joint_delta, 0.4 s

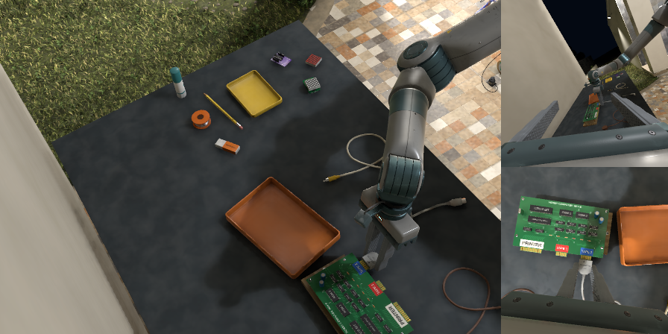R joints 61 13 -64 80 -130 93 47, 706 -30 35, 20 4 -98, 16 -99 -1, 29. L joints 5 40 39 112 -63 84 -64, 489 401 326, 50 -86 -7, -82 -44 -37, 128. Torso joints 718. Camera 1053 592 1327, -12 -59 -80, -93 35 -12

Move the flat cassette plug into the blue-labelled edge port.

R503496500488499495494471 L501500499499500500500500
